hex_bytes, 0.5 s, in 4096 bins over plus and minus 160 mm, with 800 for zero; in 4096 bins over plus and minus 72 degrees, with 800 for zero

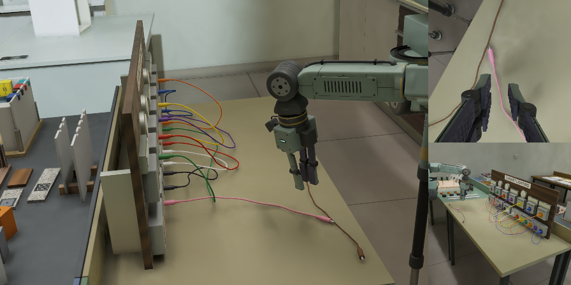R 165 609 1128, 15 99 3, -76 14 -63, 22. Base. Camera 723, -3 41 91, 100 7 0

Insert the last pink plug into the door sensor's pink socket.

8C476DA8A8287E36FCB53800800800
